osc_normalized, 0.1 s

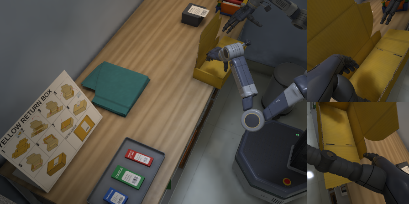R 476 -271 890, -10 -10 -99, 74 66 -14, 96, tips 122 1 31, 25 136 105, 4 153 102, -16 137 105, -33 114 95. L 497 70 913, -10 -17 -98, -82 57 -2, 81, tips 15 2 124, 21 -95 126, 4 -95 125, -13 -96 122, -28 -95 107. Base. Camera 312 1185 2008, 27 -54 -79, -90 -44 -1

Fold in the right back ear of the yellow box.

[0.052, -0.013, -0.041, 0.000, 0.001, -0.012, -1.00, 0.000, 0.000, 0.000, 0.000, 0.000, 0.000, 0.000, 0.000, 0.000, 0.000, 0.000, 0.000, 0.000, 0.000, 0.000, 0.019, -0.024, -0.015, -0.023, 0.003, 0.113, -0.71, 0.000, 0.000, 0.000, 0.000, 0.000, 0.000, 0.000, 0.000, 0.000, 0.000, 0.000, 0.000, 0.000, 0.000, 0.000, 0.000, 0.000, 0.000]
